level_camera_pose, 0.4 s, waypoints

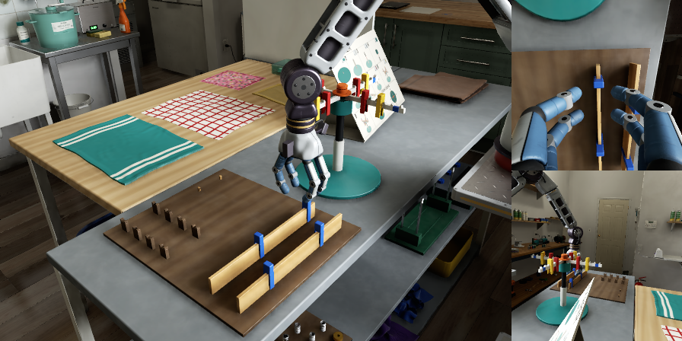R 81 532 854, 1 100 0, 74 -1 -67, 40, tips 18 -28 146, 18 28 146, -18 28 146, -18 -28 146. Base. Camera 1499, -2 49 87, 100 4 0
R520633464501600500574499433040t500500500i500500500m500500500r500500500 B500500500

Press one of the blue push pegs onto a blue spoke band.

R521637463500600499574499433030t500505500i500495500m500495500r500505500
